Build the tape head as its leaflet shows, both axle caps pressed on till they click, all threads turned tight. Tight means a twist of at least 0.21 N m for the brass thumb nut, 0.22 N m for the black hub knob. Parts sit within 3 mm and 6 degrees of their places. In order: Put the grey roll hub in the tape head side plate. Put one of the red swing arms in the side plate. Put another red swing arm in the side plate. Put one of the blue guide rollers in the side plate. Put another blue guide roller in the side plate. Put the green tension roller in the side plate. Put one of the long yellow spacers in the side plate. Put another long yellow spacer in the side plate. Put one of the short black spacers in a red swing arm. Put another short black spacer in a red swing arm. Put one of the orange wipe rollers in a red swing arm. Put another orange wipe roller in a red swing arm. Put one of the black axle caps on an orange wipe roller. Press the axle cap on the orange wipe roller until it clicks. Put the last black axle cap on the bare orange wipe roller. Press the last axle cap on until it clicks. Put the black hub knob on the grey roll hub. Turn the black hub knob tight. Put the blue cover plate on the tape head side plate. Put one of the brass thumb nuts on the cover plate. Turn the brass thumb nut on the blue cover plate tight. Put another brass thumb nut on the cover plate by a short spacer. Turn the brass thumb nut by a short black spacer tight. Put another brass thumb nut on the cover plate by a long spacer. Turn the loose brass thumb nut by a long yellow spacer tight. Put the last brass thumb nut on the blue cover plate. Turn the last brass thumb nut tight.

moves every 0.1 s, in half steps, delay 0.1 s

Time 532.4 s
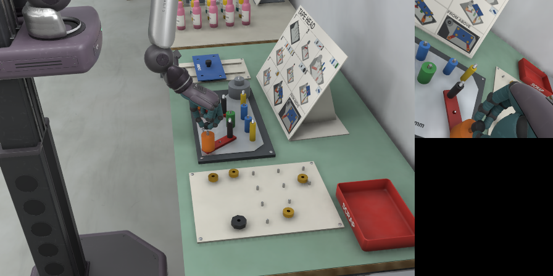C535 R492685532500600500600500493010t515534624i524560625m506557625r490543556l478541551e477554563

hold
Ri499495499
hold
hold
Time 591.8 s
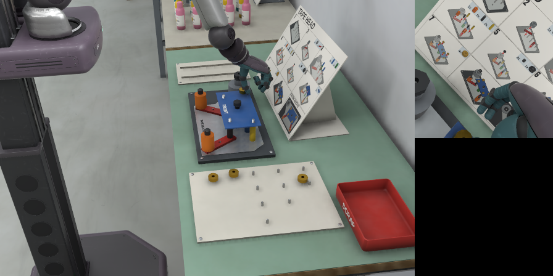C535 R528688584500600500593500536034t512524624i524573625m506574626r490540566l479539560e469557579

R468498538t501496501
R490498549t504497501
R502498547t507500500
R493498526t508504500
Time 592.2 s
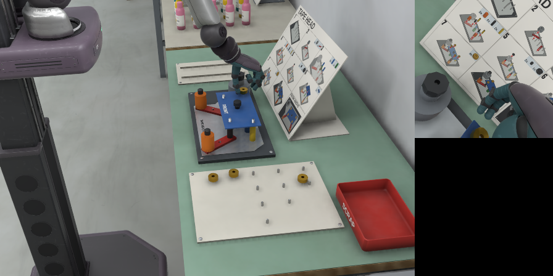C535 R524688589500600500593500537045t509514625i524573625m506574626r490540566l479539560e466556584

R477498497t506507499e485502519
R483498452t502505500
R506498426t500502500
R538498439t499501500
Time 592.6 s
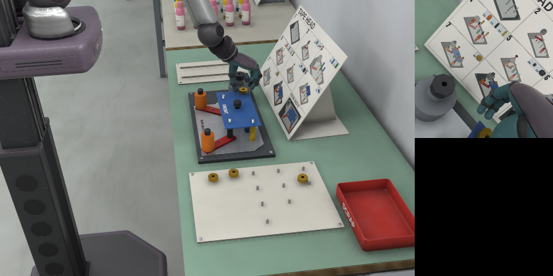C535 R522688588500600500593500537038t517520624i524573625m506574626r490540566l479539560e464556587

R548500474
R523500503t499500500
R487498516
R468498526
